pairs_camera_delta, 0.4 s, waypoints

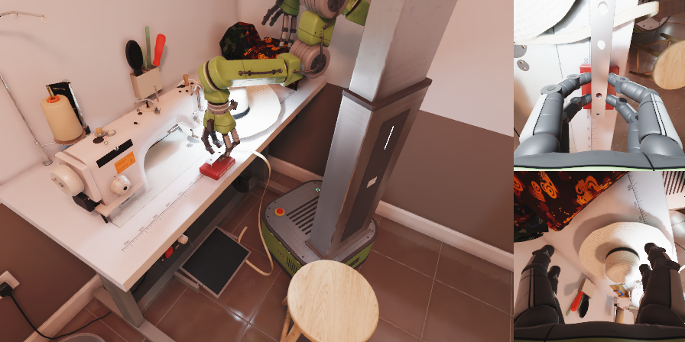R 74 -520 1214, -36 62 70, 41 78 -48, 126, tips 18 -74 147, 18 74 147, -18 74 147, -18 -74 147. L -110 -63 999, -3 73 68, 86 37 -36, 18, tips 19 17 146, 18 -17 146, -18 -17 146, -18 16 146. Base. Camera 1455, 3 -73 -68

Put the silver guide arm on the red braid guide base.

R: position x=+0 y=+0 z=+1 rotation rx=-0.3 ry=+0.3 rz=+0.5 ring ring_x=+0 ring_y=+0 ring_z=+0 | L: position x=+0 y=+0 z=+0 grip=-15 thumb thumb_x=+0 thumb_y=-21 thumb_z=-10 index index_x=+0 index_y=+32 index_z=-18 middle middle_x=+0 middle_y=+32 middle_z=-17 ring ring_x=+0 ring_y=-31 ring_z=-16 | base forward=+0 left=+0 turn_left=+0.0
